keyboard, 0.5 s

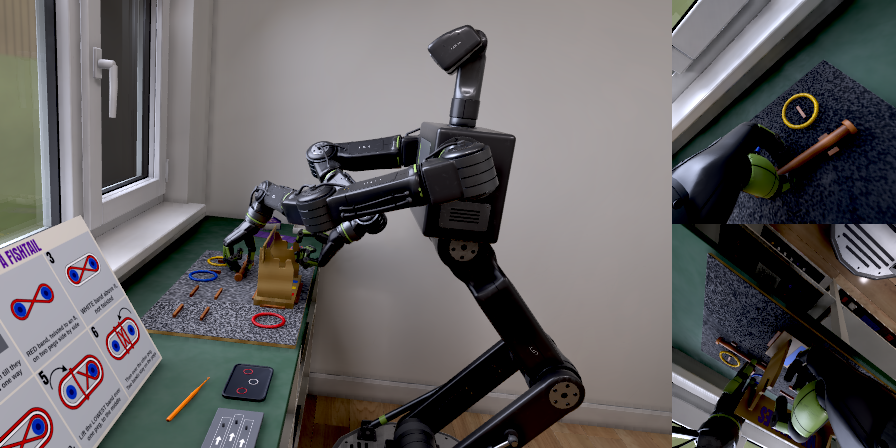R -72 398 1311, -100 0 9, 0 100 -1, 11, tips 17 28 106, 18 66 108, 6 43 74, -10 40 66, -21 39 60. L -210 487 1369, 20 98 -1, 98 -20 -3, 12, tips 15 -33 125, 24 -60 125, 7 -60 126, -10 -40 66, -21 -39 60. Base. Camera 515, 2 24 97, 99 -10 0

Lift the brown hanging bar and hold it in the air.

L> x12 thumb 1 -11 -3 index -1 3 -1 middle -1 4 -2 ring 0 0 -3 little 1 0 -2
